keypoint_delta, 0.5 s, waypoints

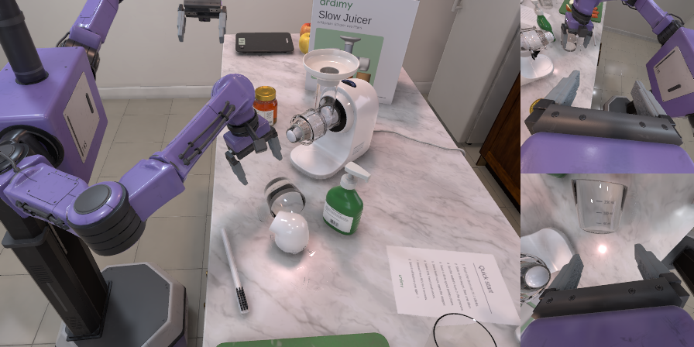R 2 595 678, 26 96 7, -79 25 -56, 94. L -151 401 969, -1 52 -86, -100 -4 -1, 94. Camera 1698, 0 67 74, 100 -1 0

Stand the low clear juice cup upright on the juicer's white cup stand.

R585478409452518528416480586 L500500500
